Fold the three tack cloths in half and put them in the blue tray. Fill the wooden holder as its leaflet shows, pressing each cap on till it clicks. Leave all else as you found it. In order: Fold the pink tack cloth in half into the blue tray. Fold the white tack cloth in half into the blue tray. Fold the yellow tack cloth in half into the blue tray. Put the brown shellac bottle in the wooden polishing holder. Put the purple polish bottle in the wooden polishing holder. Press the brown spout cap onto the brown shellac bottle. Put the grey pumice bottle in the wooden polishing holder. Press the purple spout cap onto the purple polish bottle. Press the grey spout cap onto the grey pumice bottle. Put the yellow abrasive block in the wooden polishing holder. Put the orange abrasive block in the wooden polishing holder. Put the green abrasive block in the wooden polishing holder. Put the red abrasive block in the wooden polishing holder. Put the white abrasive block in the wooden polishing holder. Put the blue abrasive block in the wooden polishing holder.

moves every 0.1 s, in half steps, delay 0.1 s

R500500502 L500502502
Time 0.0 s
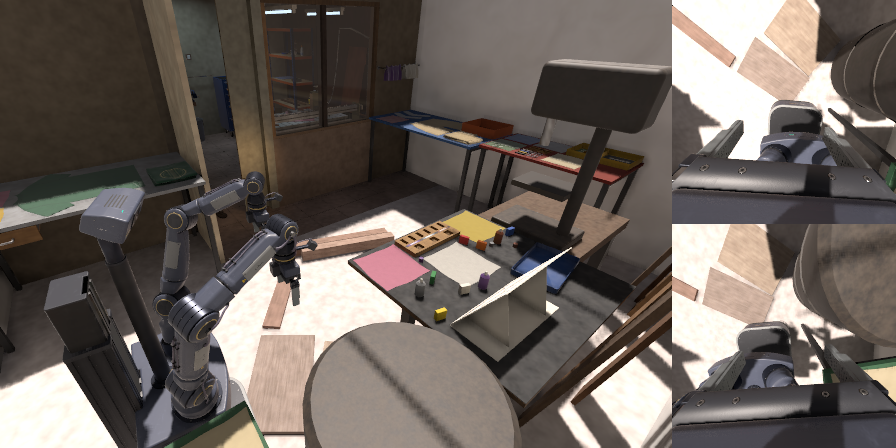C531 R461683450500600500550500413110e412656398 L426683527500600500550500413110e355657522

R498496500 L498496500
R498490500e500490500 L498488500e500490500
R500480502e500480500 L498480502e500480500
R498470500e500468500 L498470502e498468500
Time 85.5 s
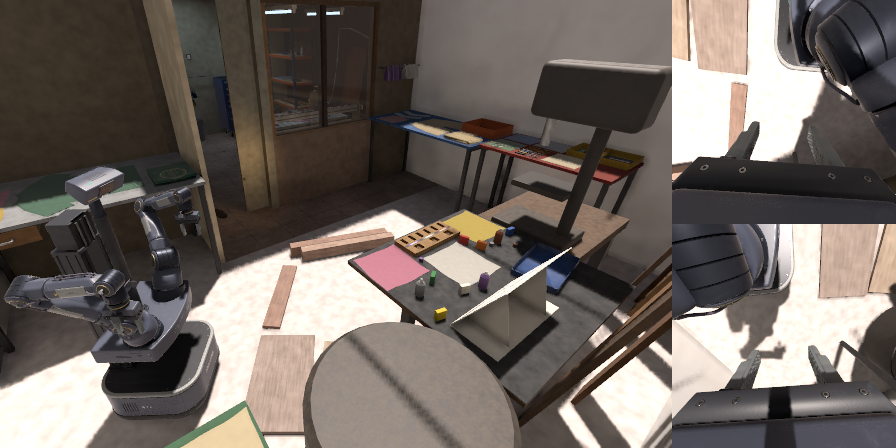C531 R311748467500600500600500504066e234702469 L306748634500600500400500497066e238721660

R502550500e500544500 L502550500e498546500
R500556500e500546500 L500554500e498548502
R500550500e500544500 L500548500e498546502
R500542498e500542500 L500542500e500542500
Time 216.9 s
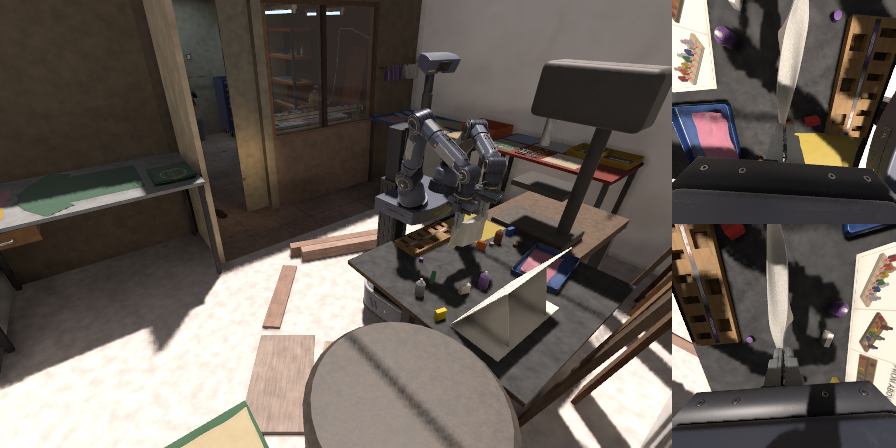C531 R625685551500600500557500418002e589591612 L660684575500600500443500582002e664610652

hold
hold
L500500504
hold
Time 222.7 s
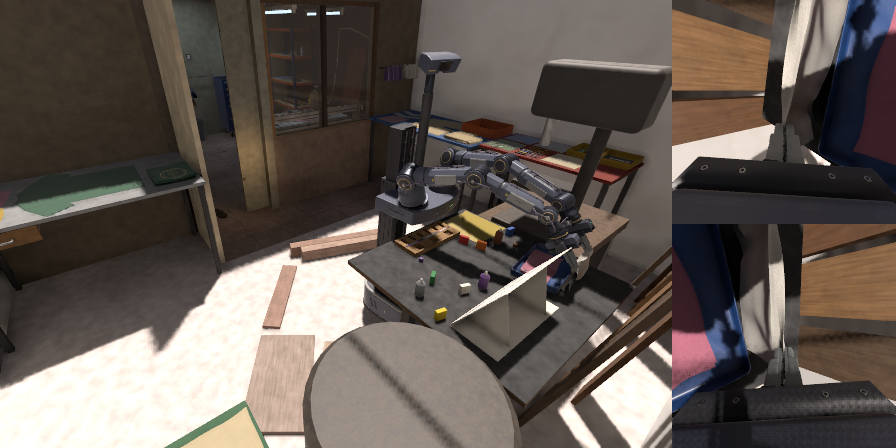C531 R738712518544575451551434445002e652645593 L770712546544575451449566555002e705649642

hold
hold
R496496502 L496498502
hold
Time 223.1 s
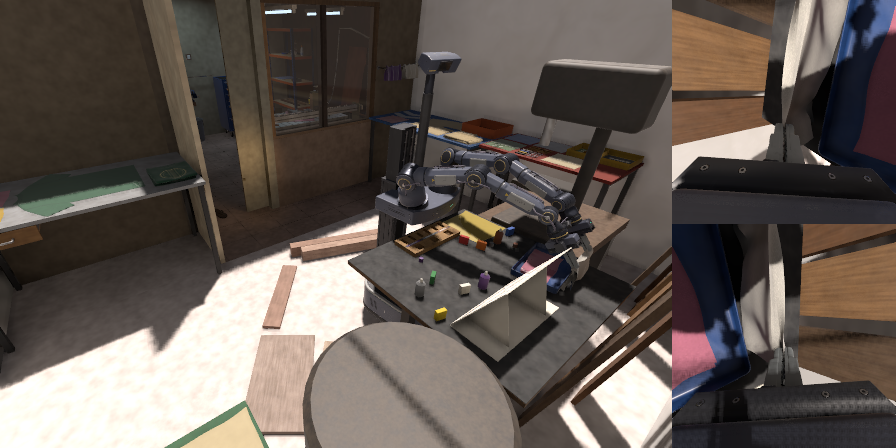C531 R738712518544575451551434445002e653645593 L770712546544575451449566555002e705649642

hold
L498498504
hold
hold
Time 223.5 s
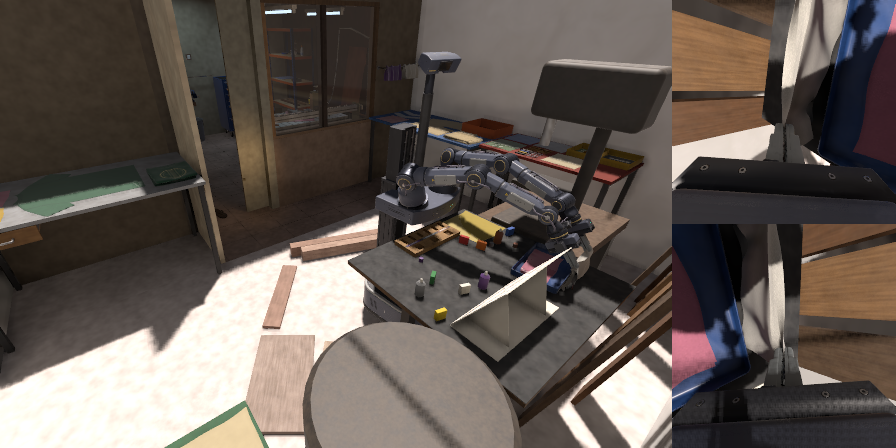C531 R738712517544575451551434445002e652645593 L769712546544575451449566555002e705649642

hold
hold
hold
hold
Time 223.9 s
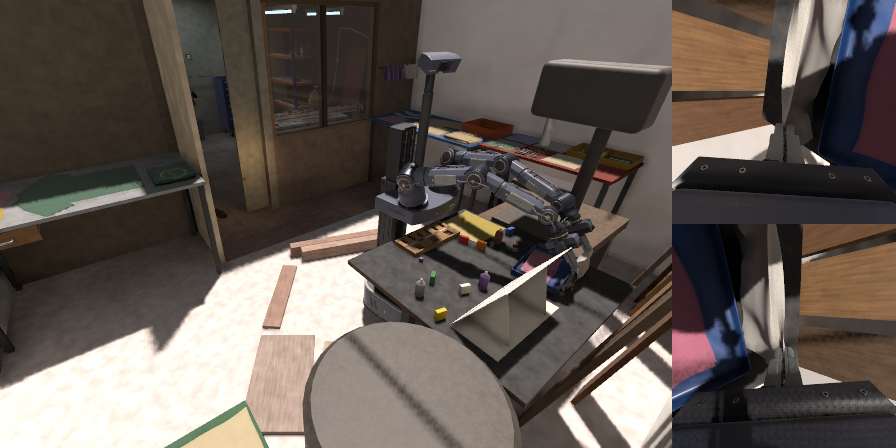C531 R738712518544575451551434445002e652645593 L769712546544575451449566555002e705648642

R489512511502500500500 L491512511502500502500
R481526521504500502500 L483526521504500502500
R474532530504500504500 L472532530504500502500e484476497
R470532536504500504500e503476516 L468528534504500502500e480468501
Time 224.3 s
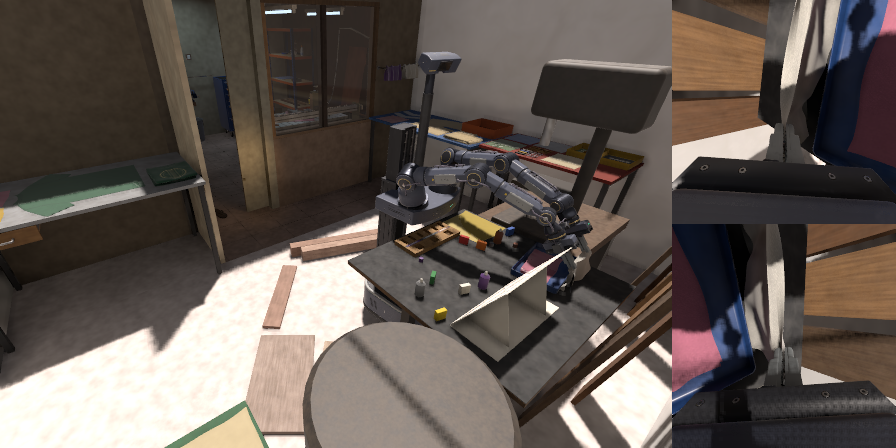C531 R736715519544576452552435444002e652643593 L768715548544576452448565556002e704647642

R463532540504500504500 L463530542504500504500e484466503
R459534544506500506500 L461532544506500506500e486470503
R457534543506500506500 L459536546508500506500
R459534546506500506500 L459534546508500506500
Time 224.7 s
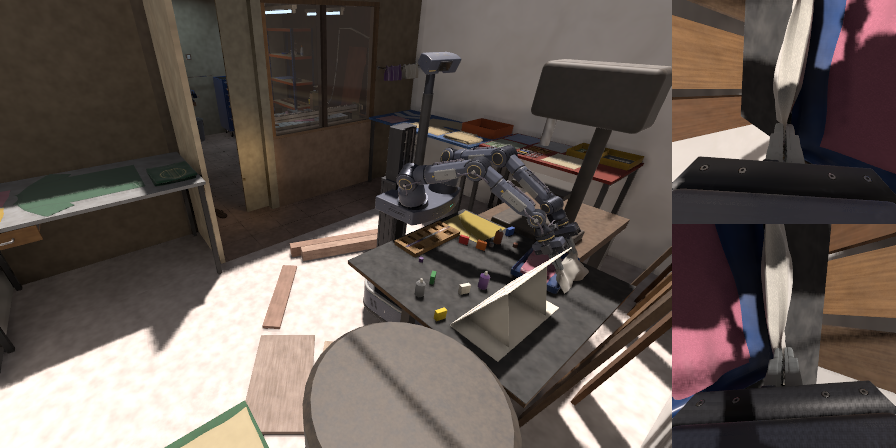C531 R728723528541580455554439442002e651635598 L760723557541579455446561558002e699637642

R459532546506500506500 L459534546506500506500
R459532546508500506500 L459532546506500506500
R459530544508500506500 L459530546506500504500
R461528542506500506500 L461524542506500504500
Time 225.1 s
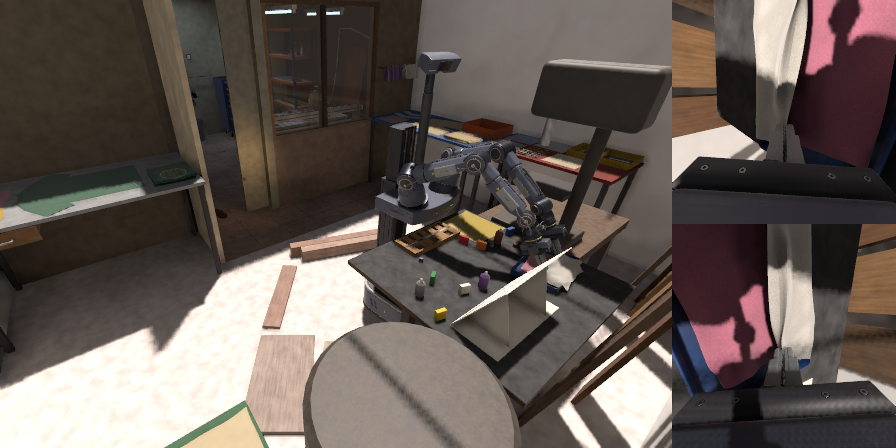C531 R721729536538583458556444440002e651631600 L752729565538583458444556561002e697633643

R463520540506500504500 L463522542508500506500
R468512536506500504500 L468514536508500506500
R474508528506500504500 L474510526506500504500
R483508521504500504500 L483506519504500502500
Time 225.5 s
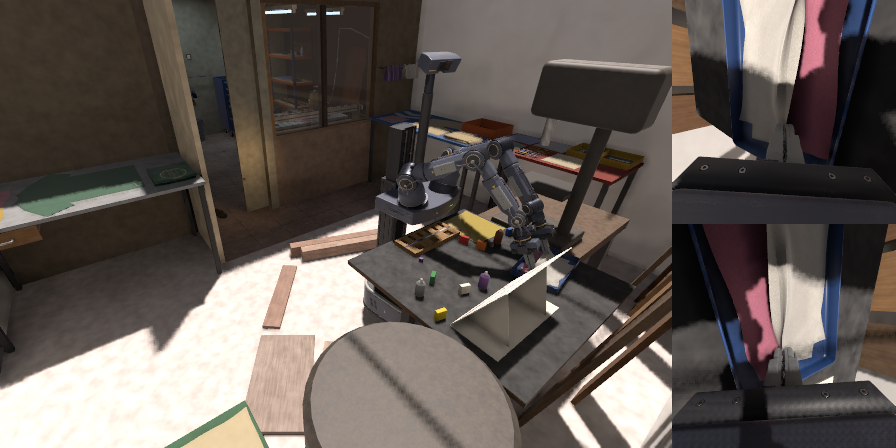C531 R713734545535586462559449437002e650627602 L744734574534586463442551563002e694629644

R487506515504500504500 L487504515504500502500
R487504513 L489504513
R492502507 L492502507502500502500
hold
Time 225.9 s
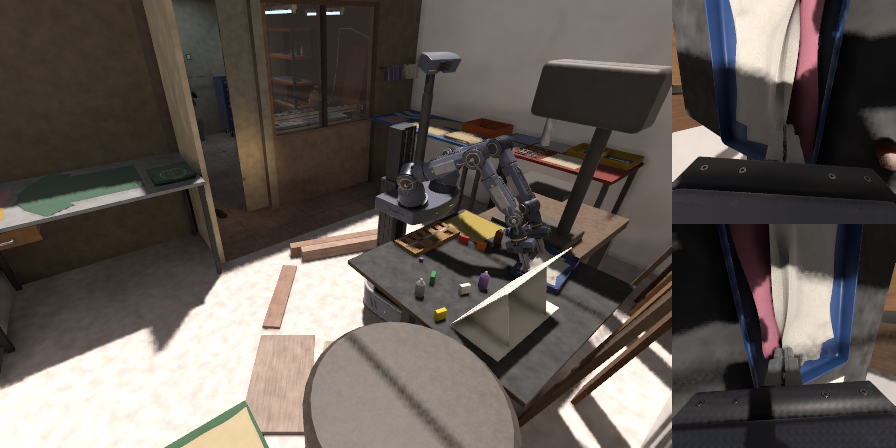C531 R710736547533588464560452436002e650626602 L742735576533587464441548564002e693628644

hold
R500498502
hold
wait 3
R504472496 L504472496
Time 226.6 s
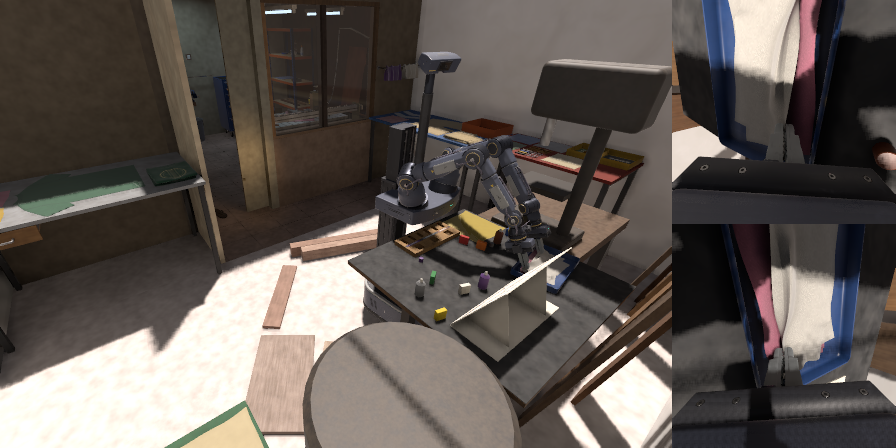C531 R710736548533588464560452436002e650626603 L741736577532588465440548565002e693628645

R511446489 L511446491498500500500
R515430485 L515430487
R513430485 L515432487500500500500
R513426487502500502500 L513426487502500502500
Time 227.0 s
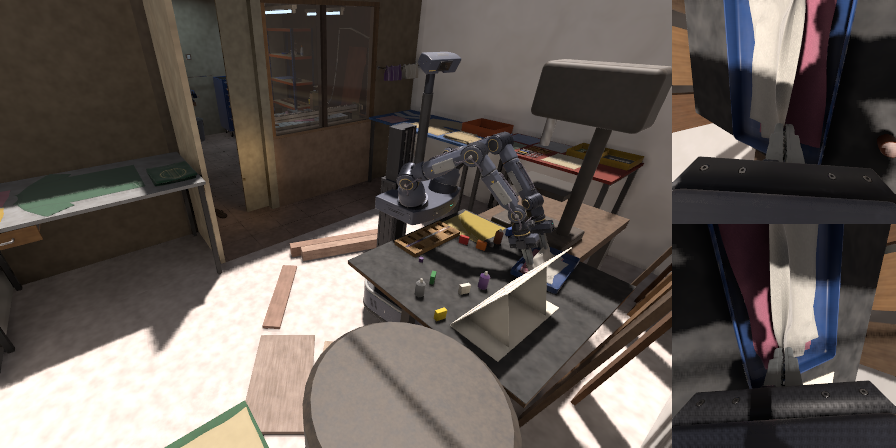C531 R712725545533588464560452436002e646621602 L744725574532588464441548564002e695623648

R511420491504500504500 L511420489504500502500
R511416491504500504500 L511416489504500504500
R506414492504500504500 L506416492504500504500
R496424506508500506500 L496424508508500506500
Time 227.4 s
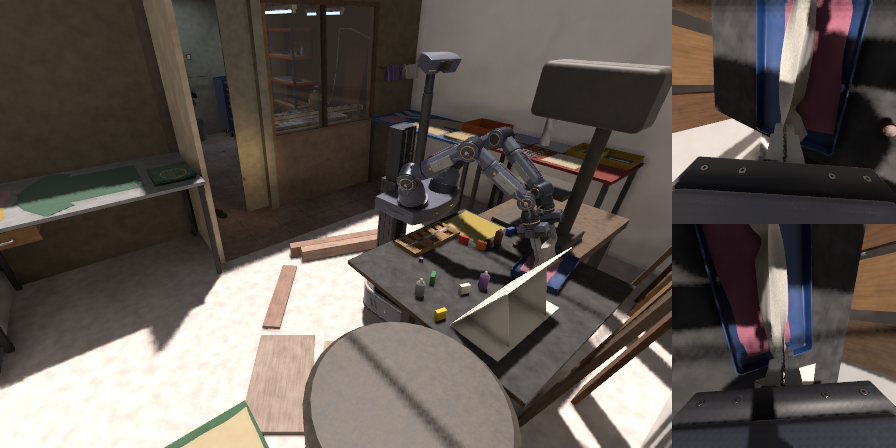C531 R715711543531589466561454435002e642617602 L746711572531589466440546566002e696619652

R483426519511500509500 L481426521509500509500e493474520
R474430528511500511500 L474430528511500511500e491474521
R468432532511502511500 L468432530511500511500
R442452526511502511500 L444452523511502511500
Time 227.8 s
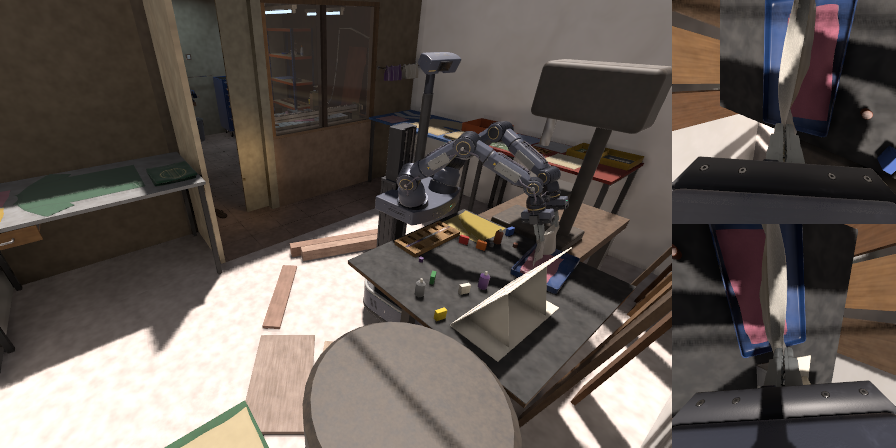C531 R711694546524593473563464432002e635610604 L743694575524593473437537568002e695611658

R415476519511504509500e453462509 L419476515511504509500
R397492514509504509500 L401492510511504509500
R399492516509506509500 L403492510510504507500
R397490516509506509500 L403492512509504509500
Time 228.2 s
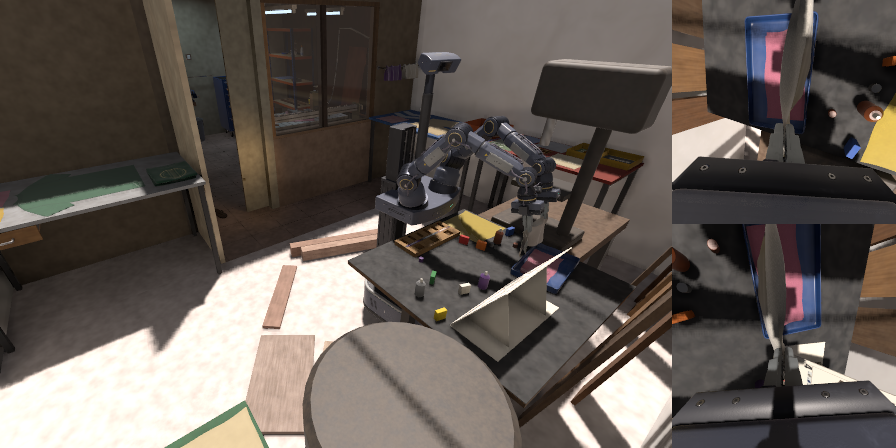C531 R697689550519596479564472428002e627603606 L728689578518596479437528572002e690608660

R399490518509504509500 L405490512509504509500
R401490518509504509500 L405490512509506509500
R401492518509504509500 L403490514509506509500
R398496522509506509500 L403496518508504506500
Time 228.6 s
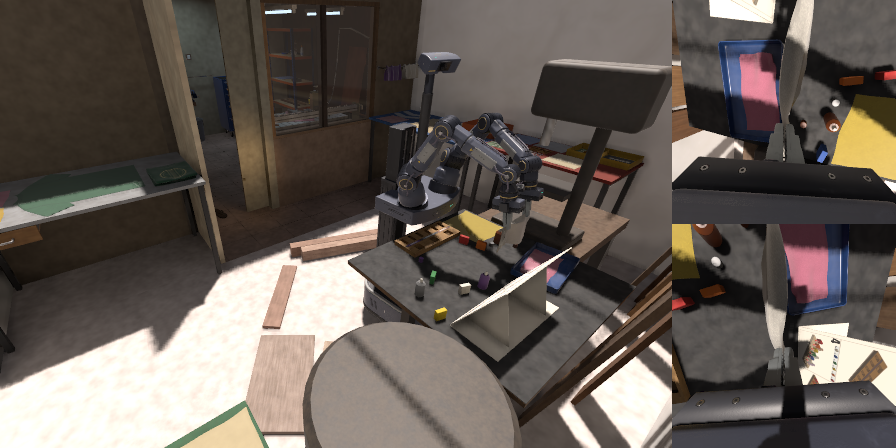C531 R673687553512598485562481424002e610595609 L706687580511598486438518576002e681604661

R400502526508504506500 L404502522508504506500
R402504530508504506500 L404506524508504506500e462490504
R404504530508504506500 L408504524508504506500e460490504
R402504530508504506500 L406504526508504504500e462492506
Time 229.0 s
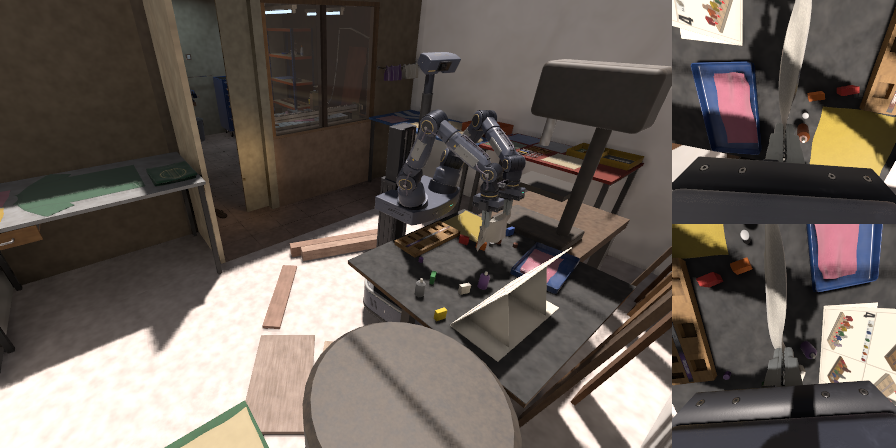C531 R655687558508599490561488422002e600592611 L688687584507599490439512579002e675602663

R404504530508504506500 L406504526508504504500
R404504530508504506500 L406504526508502506500
R404506530508502506500 L408508526506502506500
R412524531506502504500 L414526529506504504500
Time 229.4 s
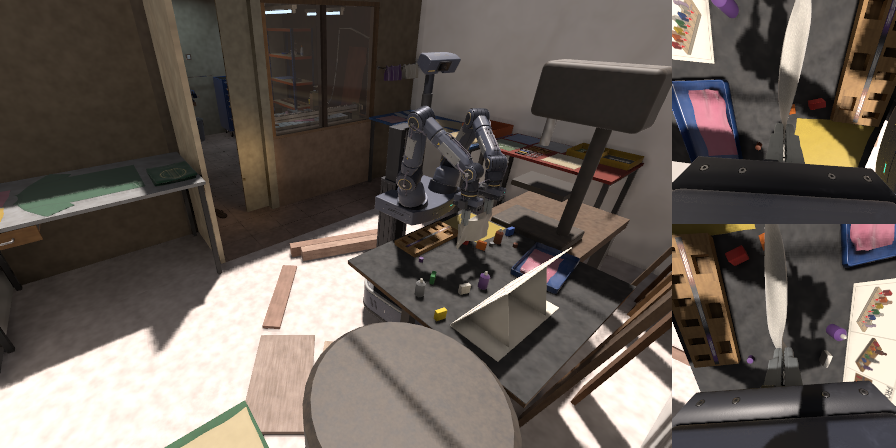C531 R634689563503600495559494419002e587589616 L669688588503600496441506580002e667600664

R424544531504502504500 L424544529504504504500
R428554532504502504500 L430556530504502504500
R432556528 L436556526
R459560515502502500500 L461560514502500502500
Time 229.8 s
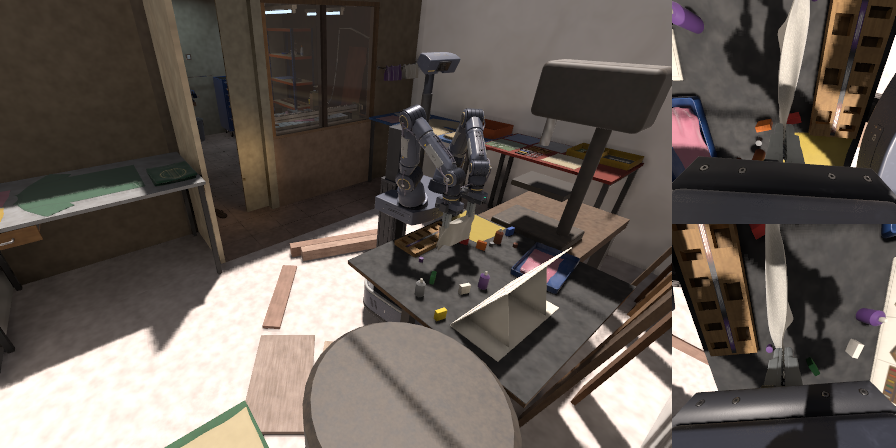C531 R615698570500600499558499418002e579589619 L650698594500600499442501582002e660601662

R490564497 L490564495
R514564473 L516564475e495540456
R523556457 L525556457
R529548448 L527550448
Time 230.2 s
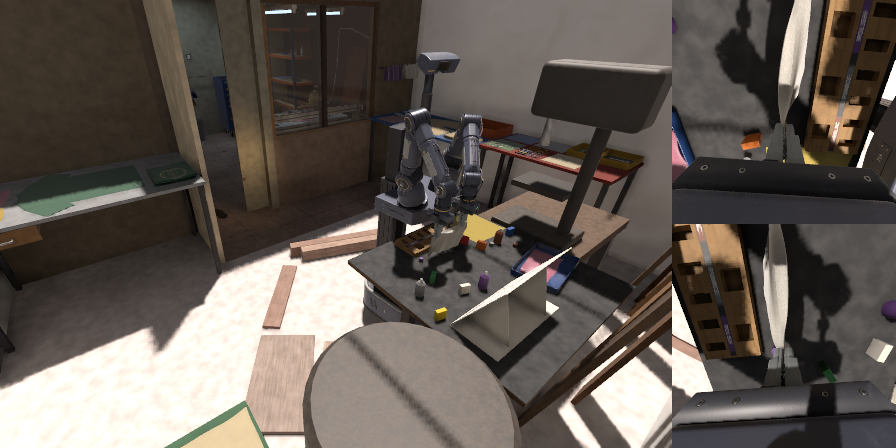C531 R614712567500600500557500418002e590593608 L649711592500600500442500582002e658609654

R530542444498500500500 L530544444
R530542442 L530542442
R530540444e547540447 L530540444
R530536444 L529536446
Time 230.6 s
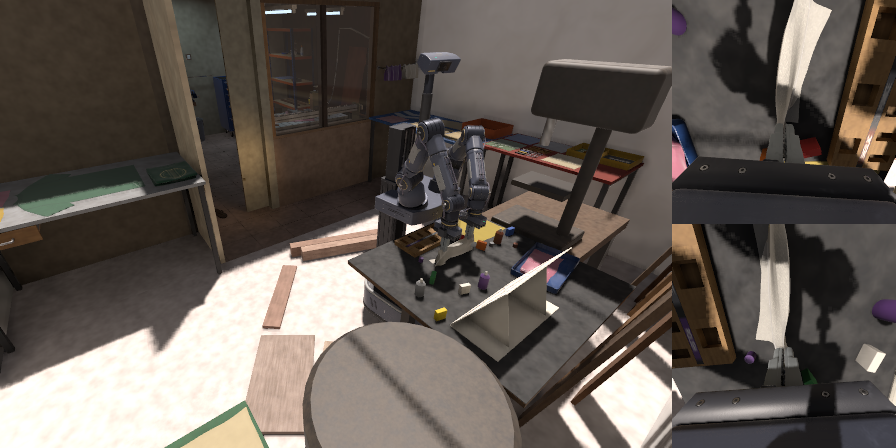C531 R619720557500600500557500418002e598599599 L654720581499600500443500582002e661618646

R530534444 L529536446
R527534448 L527534446
R527532450 L525532447
R527530452 L527530450
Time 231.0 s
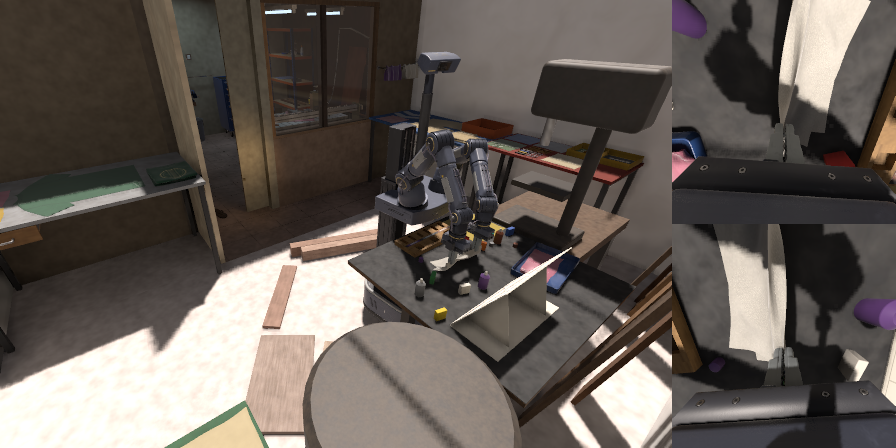C531 R625728545500600500557500418002e605607589 L660728569499600500443499582002e664631638

R525530451 L525532453
R521528457 L523530457
R518524463 L518526463
R513514479 L513514479
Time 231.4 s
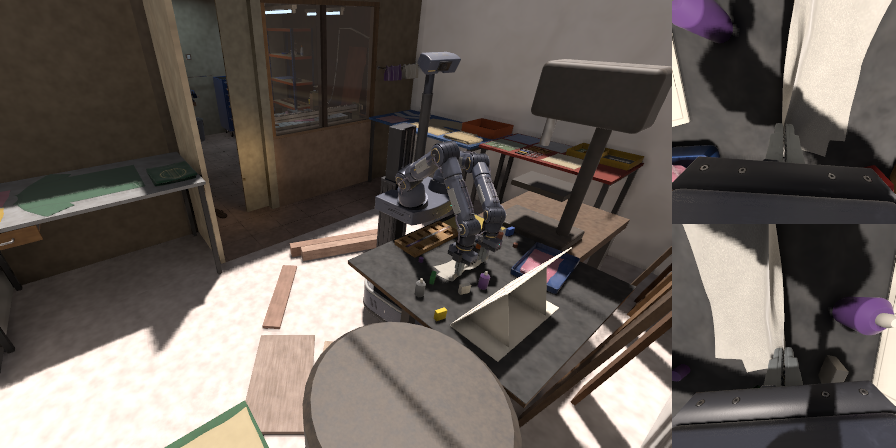C531 R630735534500600500557500418002e610617582 L665735558499600500443500582002e666647632

L504504494
hold
hold
hold
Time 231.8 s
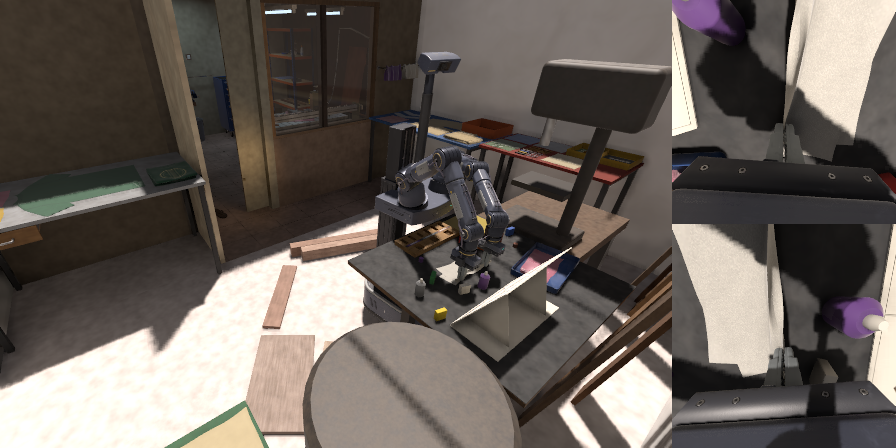C531 R632737531500600500557500418002e611620580 L667737555500600500443500582002e667654630

hold
R500498502 L502498504
R502498502
L502498504
hold
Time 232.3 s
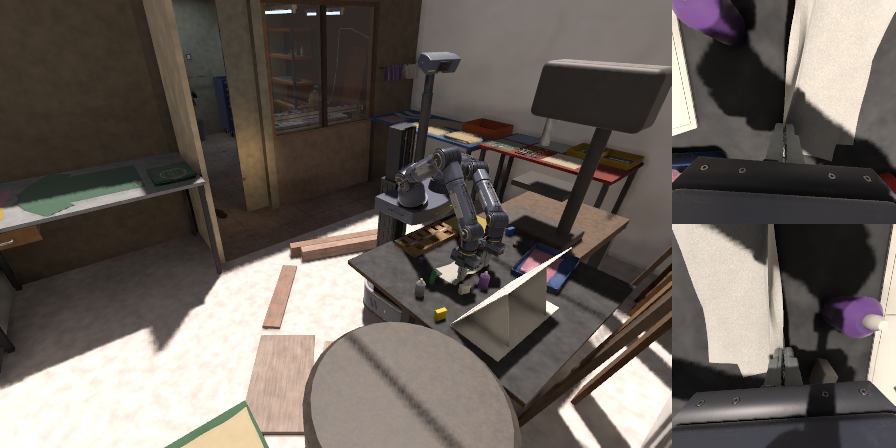C531 R632737531500600500557500418002e611620580 L667737555500600500443500582002e667654630

R500498502
hold
R500498502500500500510 L502498502500500500507
R500496502500500500507 L502496502
R500496502500500500516 L500496502500500500515
L500496502
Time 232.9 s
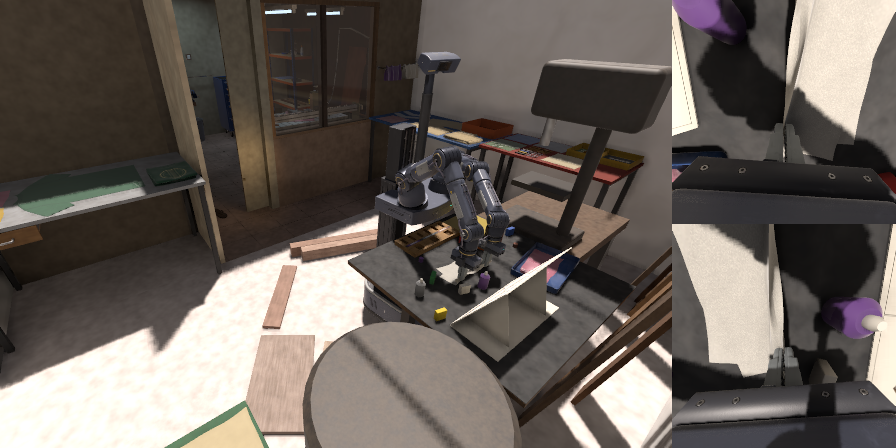C531 R632737531500600500557500418011e611620580 L667737555500600500443500582014e667654630

R500494500 L500496502
R502492500 L502494502
R502492500 L502492502
R502494500 L502492502
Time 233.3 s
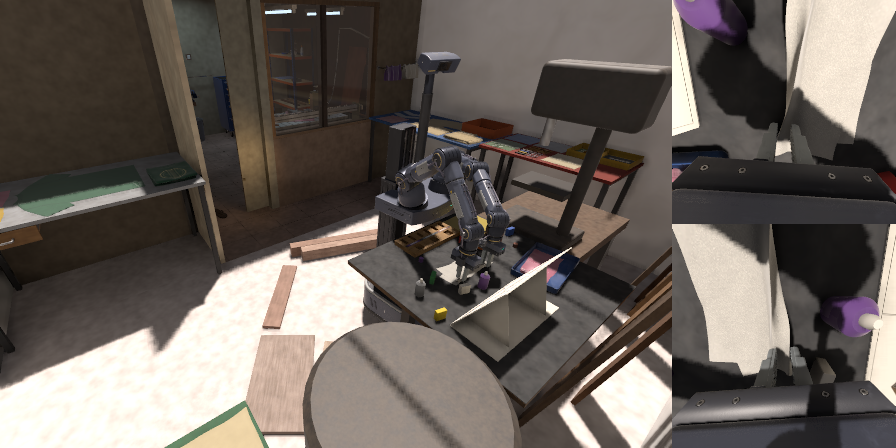C531 R632736531500600500557500418018e611620580 L667736555500600500443500582017e667654630

R502486500 L502486500
R502470498 L502470498
R502456496 L502458498500500500503
R502454496500500500503 L502454498
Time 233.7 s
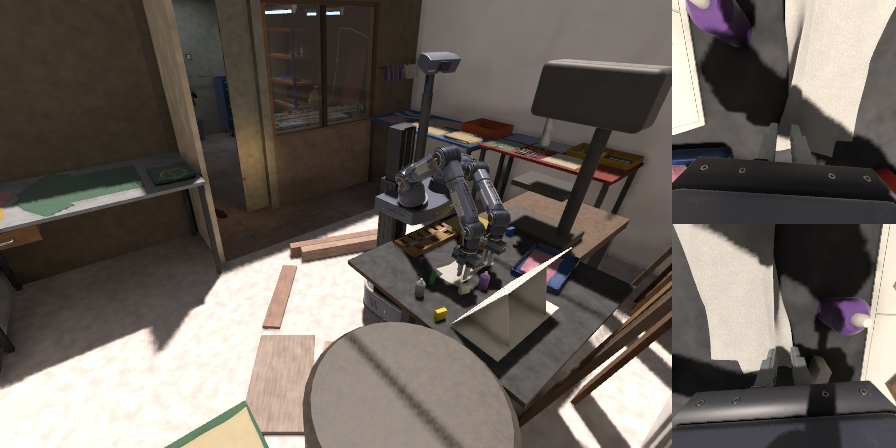C531 R632733530500600500557500418018e610618581 L668733554500600500442500582017e667654630

R500464504500508500500 L502466504500502500504
R495482514500524500500 L501482512
R491494521500534500503 L501494518500504500500
R491498521500540500500e515490513 L501498520
